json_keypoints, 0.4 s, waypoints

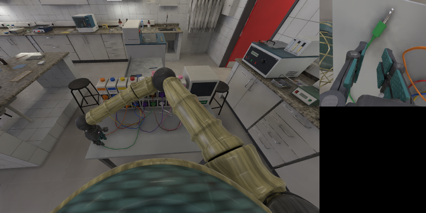R 483 383 61, 0 3 -100, 100 -10 0, 30. Camera 129 -5 776, 67 -5 -74, -7 -100 0
{"arm": {"points": [482.5, 379.4, 180.6, 457.5, 385.1, 60.6, 507.7, 380.2, 60.6]}}

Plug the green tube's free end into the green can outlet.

{"arm": {"points": [474.2, 399.4, 161.8, 452.8, 411.8, 41.7, 499.4, 392.5, 42.0]}}
